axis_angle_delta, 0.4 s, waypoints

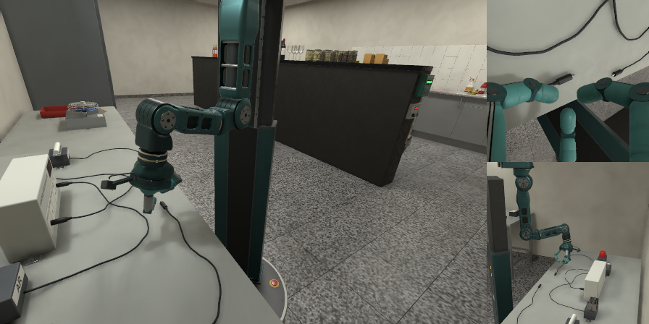R 278 -165 78, -46 -33 -82, -82 -18 54, 24, tips 0 -20 137, 18 10 136, -17 10 137. Base. Camera 750 168 421, -90 -18 -41, -21 98 5

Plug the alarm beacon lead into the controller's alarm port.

position: -2.5 2.0 -2.4; rotation: -0.55 -0.47 -0.69 24.9; gripper: 2.4; thumb: 0.0 0.0 0.0; index: 0.0 0.0 0.0; middle: 0.0 0.0 0.0
base: 0.0 0.0 0.0
